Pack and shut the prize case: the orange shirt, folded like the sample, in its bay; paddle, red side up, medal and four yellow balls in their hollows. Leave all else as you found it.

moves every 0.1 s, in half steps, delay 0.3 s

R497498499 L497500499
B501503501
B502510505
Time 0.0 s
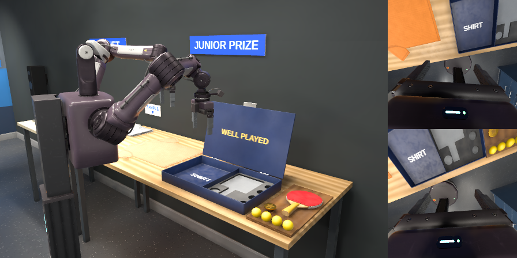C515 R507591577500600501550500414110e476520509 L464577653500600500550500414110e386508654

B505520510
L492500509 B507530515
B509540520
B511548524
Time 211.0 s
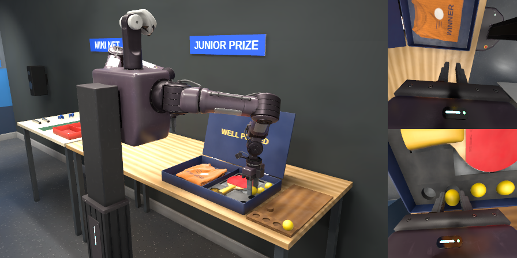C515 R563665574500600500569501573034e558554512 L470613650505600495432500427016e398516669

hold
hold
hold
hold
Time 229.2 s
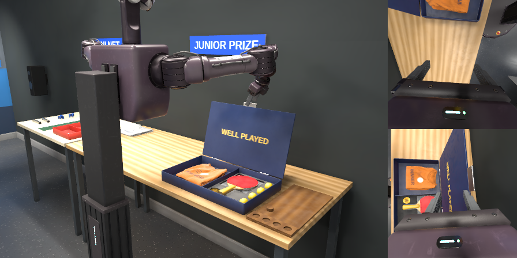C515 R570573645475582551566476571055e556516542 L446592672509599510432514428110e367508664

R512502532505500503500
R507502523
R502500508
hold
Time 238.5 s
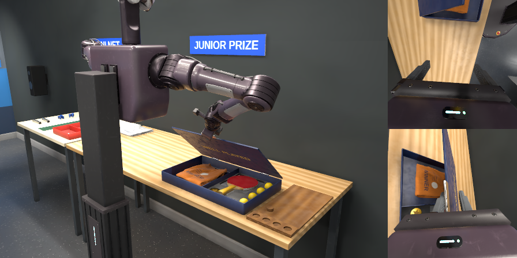C515 R516607607497560580550432553032e549537487 L446591672509599510432514428110e367508665

R484528482505500496500
R483532480505500496500
R483532480505500496500
R484532482504500494500
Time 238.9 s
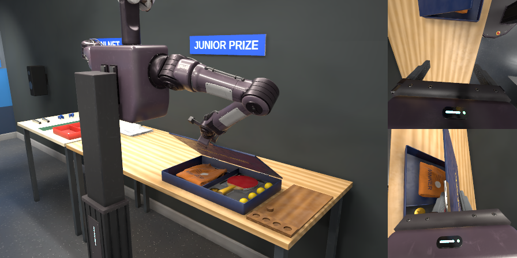C515 R512614603499557582548428551032e548540487 L446591672509599510432514428110e367508665

R484532484504500494500
R484532482505500496500
R484530482505500496500
R484530482505500496500
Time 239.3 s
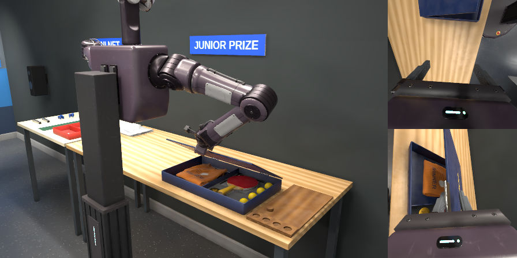C515 R509621600501555584545425548032e547545488 L446591672509599510432514428110e367508665

R484532482505500496500
R484532482505500496500
R484532482504500494500
R484534484504500494500
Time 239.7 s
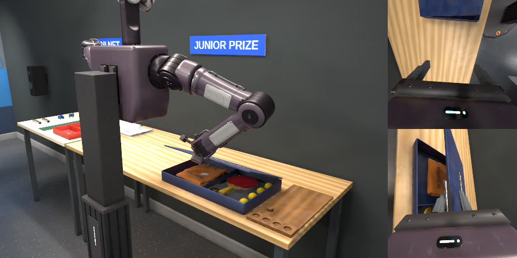C515 R506628596502551586543422546032e546551489 L446591672509599510432514428110e367508665

R487534485505502496500
R487534485505500496500
R487534487505500496500e491528518
R489532487505500496500
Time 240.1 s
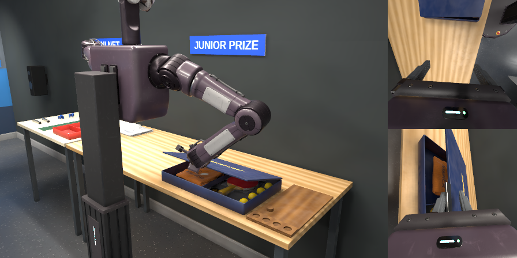C515 R503636593504548588540419543032e544558491 L446591672509599510432514428110e367508665

R493530490505500496500
R493530490503500497500
R494526494503500497500
R494524494503500497500
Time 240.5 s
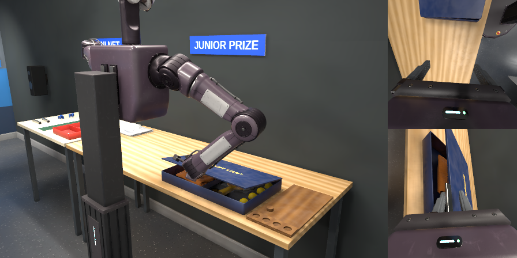C515 R501644591505545589538416540032e541564494 L446591672509599510432514428110e367508665

R496522495503500497500
R497522497
R499520496501502497500
R499518496503502497500
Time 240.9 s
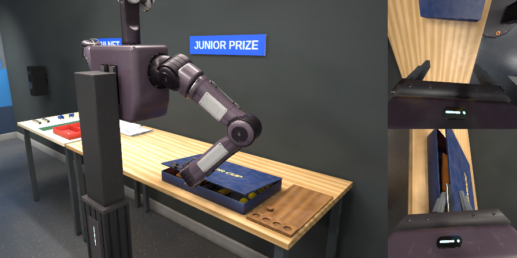C515 R500649590506542590535414538032e538568496 L446591672509599510432514428110e367508665

R499516496
R499514498502500499500
R499512498502500499500
R499510498501500497500
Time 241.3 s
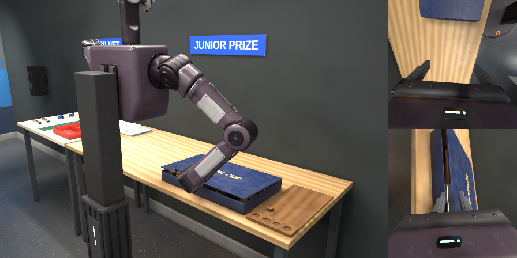C515 R499654589508541591534413536032e536572497 L446591672510599510432514428110e367508665

R499510498501500497500
R499510498502500499500
R499508498502500499500
R499508498
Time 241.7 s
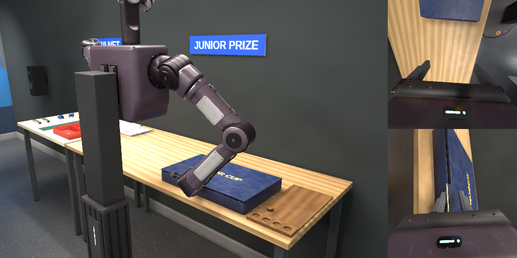C515 R499657589508540591533413535032e534574498 L446591672509599510432514428110e367508665

R499508496
R499508496502500499500
R499506498
R497506499
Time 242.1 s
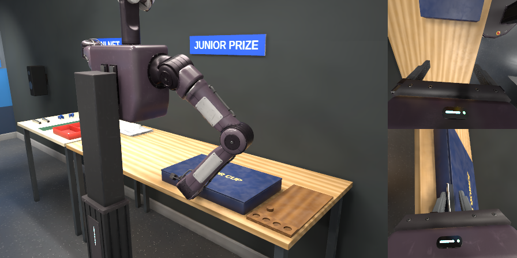C515 R499659589508539592533412535032e533575499 L446591672509599510432514428110e367508665

R499506498
R499504498
R499502498501500497500
hold
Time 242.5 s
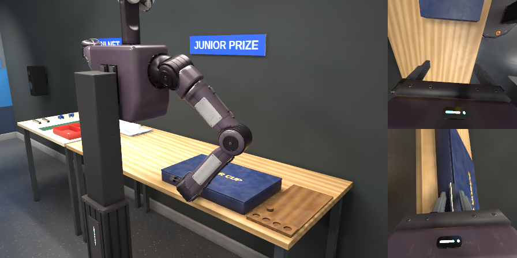C515 R499660589508538592533412534032e532577499 L446591672509599510432514428110e367508665

R499498498500500500500
hold
hold
R499496484
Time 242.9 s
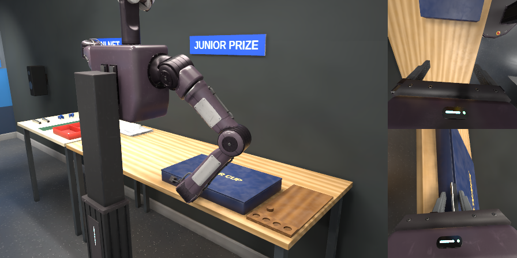C515 R499661589509538592532411534032e532577500 L446591672509599510432514428110e367508665

R496490468e508490491
R493486458
R495482458
R498476454
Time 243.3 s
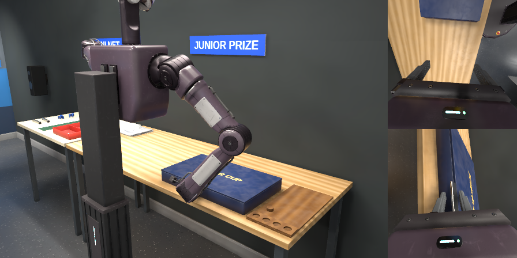C515 R499660586509538592532412534032e533576498 L446592672509599510432514428110e367508665

R502472453
R503466451
R505458450
R511456455498500501500
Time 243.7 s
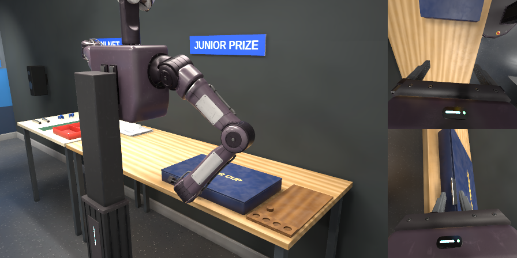C515 R498655577509538592532412534032e534571493 L446591672510599510432514428110e367508665

R517458463499500503540
R522464470495502504540
R523466474491502505540
R524466476490502507540
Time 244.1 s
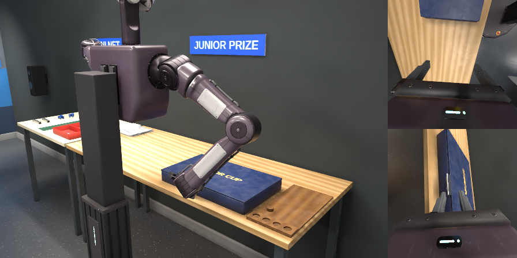C515 R501646567508540591533412535032e538561485 L446591672509599510432514428110e367508665

R522468476490504507540
R522470478492504507540
R521472481492502507540
R520474483489502506535
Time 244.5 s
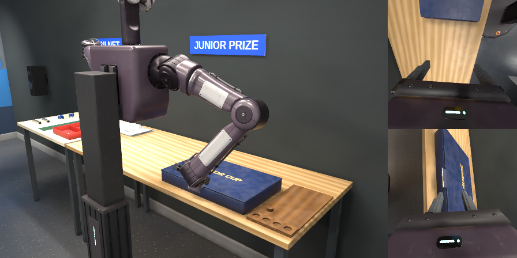C515 R506638561508547588538417541060e540548479 L446591672509599510432514428110e368508665

R520476483489502506500
R518480486492502507500
R518482490494502506500
R516484491493502504500
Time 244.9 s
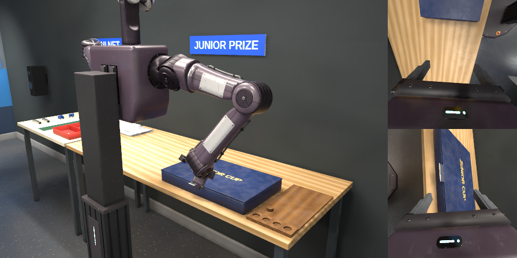C515 R511633558508554584543422546109e540534473 L446591672509599510432514428110e368508665

R514486491493502504500
R513490494493502504500
R510492497495502504500
R506494498
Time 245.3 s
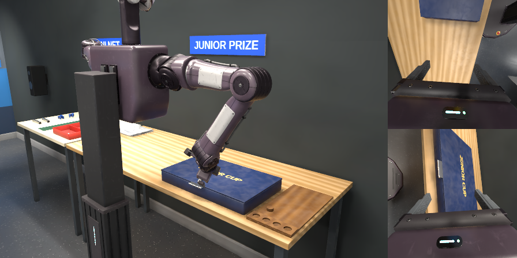C515 R515629556507559580547427550109e537526469 L446591672509599510432514428110e368508665

hold
hold
R497500499
hold
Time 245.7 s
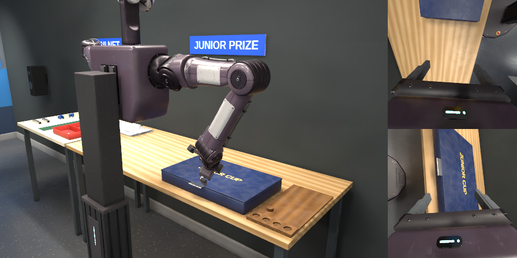C515 R517628555506561579549429551109e536522468 L446591672509599510432514428110e368508665

hold
hold
R498500501
hold
R497500499
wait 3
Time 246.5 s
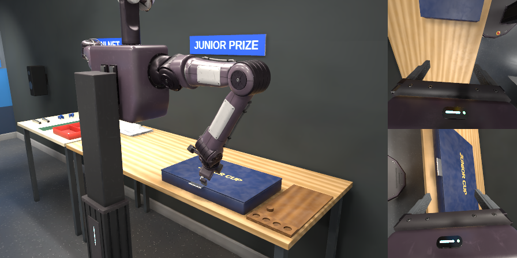C515 R516629556506561579549429551109e536523468 L446591672509599510432514428110e368508665

hold
hold
hold
hold
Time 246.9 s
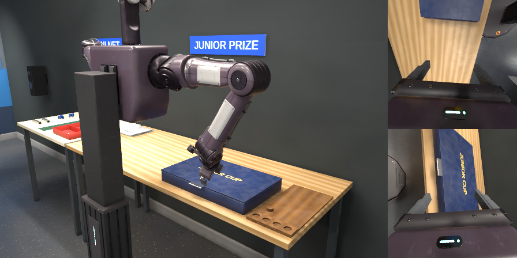C515 R516629555506561579549429551109e536523468 L446591672509599510432514428110e368508665

hold
hold
hold
hold
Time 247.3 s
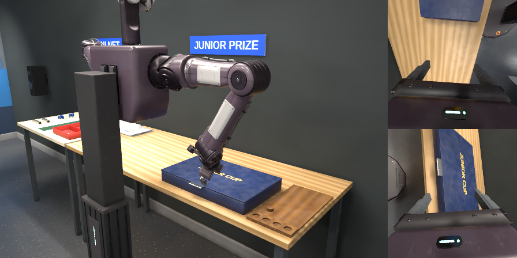C515 R516629555506561579549429551109e536523468 L446591672509599510432514428110e368508665

done
